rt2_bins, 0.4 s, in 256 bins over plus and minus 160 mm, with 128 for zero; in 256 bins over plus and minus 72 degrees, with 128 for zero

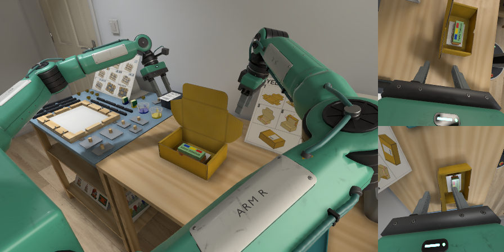R 715 -159 255, -1 25 -97, -100 0 1, 54. L 721 202 224, -2 -48 -87, -100 0 2, 54. Base. Camera 118 -372 562, 68 50 -53, 58 -81 -2

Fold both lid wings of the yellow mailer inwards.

0 136 136 91 128 128 129 130 131 110 97 128 128 126 131 128 128 128
